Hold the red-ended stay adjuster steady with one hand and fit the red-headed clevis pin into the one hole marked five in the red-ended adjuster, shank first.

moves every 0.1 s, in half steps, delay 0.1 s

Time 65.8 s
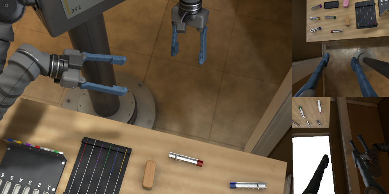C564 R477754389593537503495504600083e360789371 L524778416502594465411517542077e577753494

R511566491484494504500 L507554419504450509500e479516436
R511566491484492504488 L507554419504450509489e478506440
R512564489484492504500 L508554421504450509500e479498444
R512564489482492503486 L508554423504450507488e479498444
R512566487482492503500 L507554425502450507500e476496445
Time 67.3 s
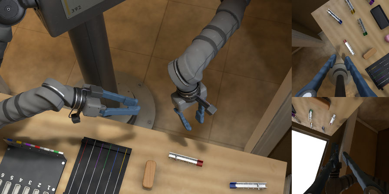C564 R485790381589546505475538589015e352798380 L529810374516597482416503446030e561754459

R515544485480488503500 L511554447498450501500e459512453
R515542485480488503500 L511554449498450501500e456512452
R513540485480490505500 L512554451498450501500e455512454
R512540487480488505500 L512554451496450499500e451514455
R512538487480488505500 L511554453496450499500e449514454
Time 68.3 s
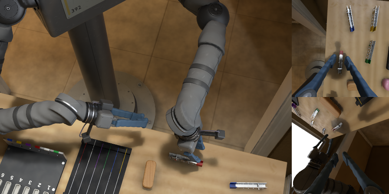C564 R490805376586551506461557572015e355798379 L533830356523597492466501406030e543758441

hold
L501504496498496499500
hold
hold
L505510497
L509520496
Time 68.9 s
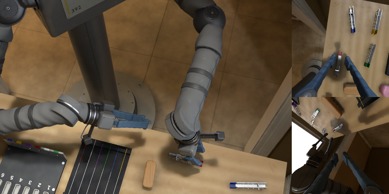C564 R490806376585552506459558570015e355798378 L533832355525597493472500404030e540760440

L516540496500498500500
L520554495
L520564495
L520566495500498500500
L513556498
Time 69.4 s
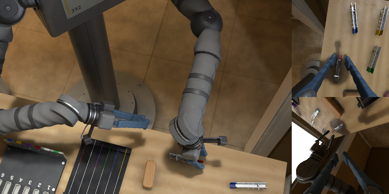C564 R490806376585552506459558570015e355798378 L537842354525597493473500404030e538765439

L509542498500498500494
L502526499
L502516499498498499490
L501510498
L500508500498500499496
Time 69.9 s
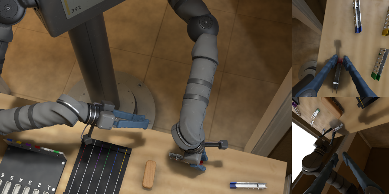C564 R490806376585552506459558570015e355798378 L538848354525597493474500403020e536769439

L500508500500500500500
hold
hold
hold
hold
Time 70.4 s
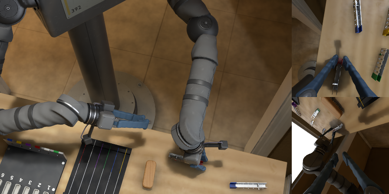C564 R490806376585552506459558570015e355798378 L538849354525597493474500403016e536769439

L500502500500500500492
L500502500500500500492
L500502500500500500492
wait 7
R503506497496496501500 L499486502
R509514492489492503500 L499470502
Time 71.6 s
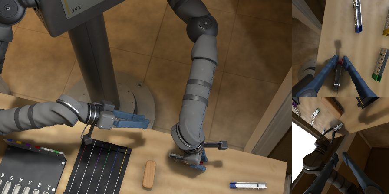C564 R490806376585552506459558570015e355798378 L538849354525597493474500403015e536769439

R518526487480484505500 L498444506500498500500
R524536480474480505500 L492428514500496500500
R530546475467474505500 L477428535500490500500
R532556474463472506500 L463442556500484500500
R535564473460470507500 L451462575502478501500
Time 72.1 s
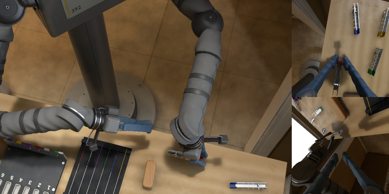C564 R493811373583555508451565558015e359797376 L537839356525596493476499403015e540764441

R535570473460470507500 L447480585502476501500
R534572476465470507500 L444492586502476501500e535476524
R531568480467472505500 L448498581501478502500e527476520
R525558484474478505500 L458500567503482503500
R520544489480484503500 L469500549503486503500
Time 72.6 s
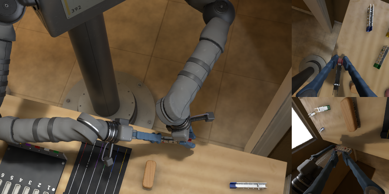C564 R500824368579561510439574530015e367796373 L527835371527596496490499401015e548759446

R512528495489490503500
L490500514
L496500505500498500500
hold
hold
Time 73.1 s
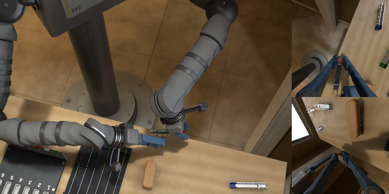C564 R503830367577563511436575518015e370797373 L523835377526597499496500400015e550758448

hold
hold
R502510501
R501520502 L500498500502500501500
R503526505 L500498500515500500500
R502524507 L501494498527500499500
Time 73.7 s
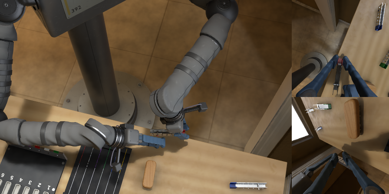C564 R503832367577563511436575518015e370798373 L523835377526597500496501400015e549758447

R500518506 L501492498538500498500
L501490498544500498500
L499490498546500499500
L499490496546500499500
L499490496545500496500
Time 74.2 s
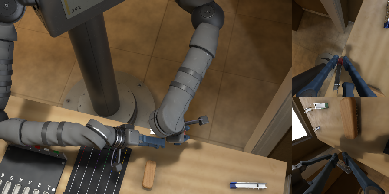C564 R503835368577563511436575518015e370799374 L523833377526593525496527404015e538754438

L499490496540500497500
L499492498517500499500
L498498499490500499500
L501502502468500501500
L499506502458500502500
